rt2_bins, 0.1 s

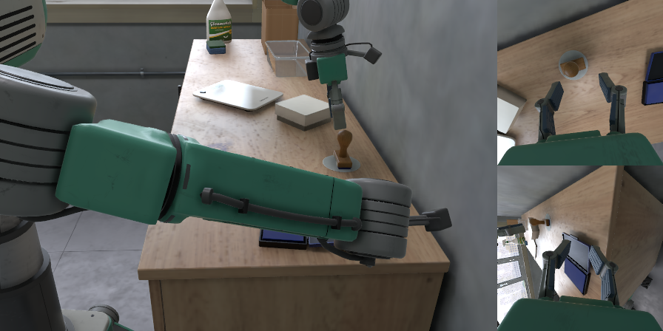R 696 -156 64, 16 78 -60, -12 -59 -80, 33. L 678 157 111, 21 -4 -98, 2 -100 5, 60. Base. Camera 563 -735 468, -6 88 -47, 100 8 1

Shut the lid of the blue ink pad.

0 128 128 128 128 128 128 182 117 112 127 116 128 135 210 128 128 128
